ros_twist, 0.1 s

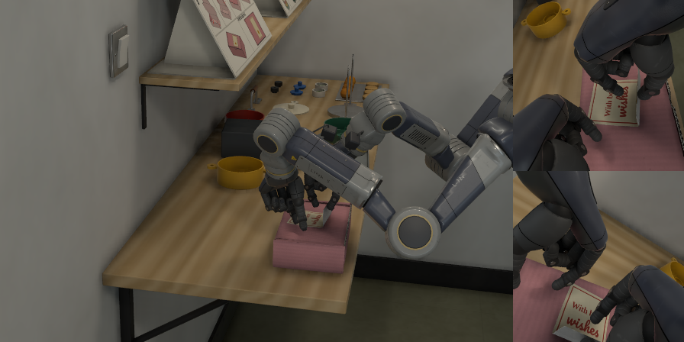R 476 178 104, -1 3 -100, 100 -7 -1, 9, tips 16 27 124, 16 59 125, 7 43 74, -10 40 66, -22 39 59. L 497 258 91, -33 1 -94, -54 82 20, 24, tips 15 -20 124, 15 -75 125, 7 -43 74, -10 -40 66, -22 -39 60. Base. Camera 37 1744 799, 33 -87 -36, -93 -36 2

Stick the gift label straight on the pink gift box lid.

right_twist: {linear: {x: -0.015, y: -0.001, z: -0.002}, angular: {x: -0.04, y: -0.04, z: -0.03}}
right_gripper: {position: 0.008}
right_thumb: {thumb_x: 0.000, thumb_y: 0.000, thumb_z: 0.000}
right_index: {index_x: 0.006, index_y: -0.011, index_z: 0.001}
right_middle: {middle_x: 0.000, middle_y: 0.000, middle_z: 0.000}
right_ring: {ring_x: 0.000, ring_y: 0.000, ring_z: 0.000}
right_little: {little_x: 0.000, little_y: 0.000, little_z: 0.000}
left_twist: {linear: {x: -0.034, y: 0.011, z: -0.050}, angular: {x: 0.00, y: 0.00, z: 0.00}}
left_gripper: {position: 0.024}
left_thumb: {thumb_x: 0.000, thumb_y: 0.000, thumb_z: 0.000}
left_index: {index_x: 0.000, index_y: 0.000, index_z: 0.000}
left_middle: {middle_x: 0.000, middle_y: 0.000, middle_z: 0.000}
left_ring: {ring_x: 0.000, ring_y: 0.000, ring_z: 0.000}
left_little: {little_x: 0.000, little_y: 0.000, little_z: 0.000}
cmd_vel: {linear: {x: 0.000, y: 0.000}, angular: {z: 0.00}}
